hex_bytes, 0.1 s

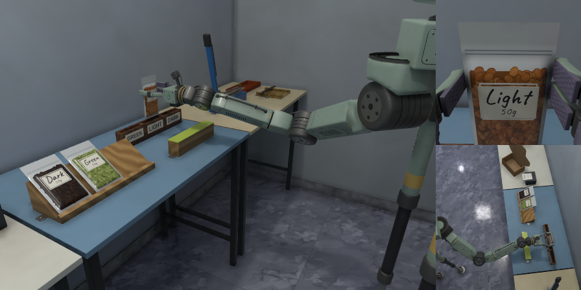R -261 296 1218, -87 0 50, 50 -1 87, 83. Base. Camera 484, 0 40 92, 100 0 0

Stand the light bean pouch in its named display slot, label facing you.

7E481281D8148027F7431800800800
